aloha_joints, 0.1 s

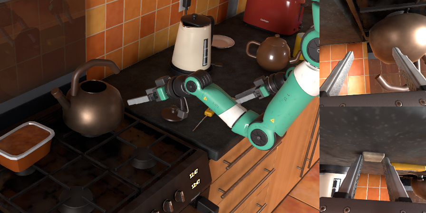R joints 4 -13 110 18 -49 -23, 380 -173 14, 75 17 -64, -22 97 0, 40. L joints 0 13 99 0 -55 0, 534 200 119, 84 0 -54, 0 100 0, 80. Torso joints 635. Base. Camera -316 1274 920, 50 -69 -52, -78 -62 7
[0.000, 0.223, 1.734, 0.000, -0.957, 0.000, 1.00, 0.075, -0.236, 1.915, 0.308, -0.852, -0.401, 0.50, 0.635, 0.000, 0.000, 0.000]

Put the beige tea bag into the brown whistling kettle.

[0.000, 0.223, 1.734, 0.000, -0.957, 0.000, 1.00, 0.075, -0.235, 1.915, 0.308, -0.853, -0.401, 0.46, 0.635, 0.000, 0.000, 0.000]
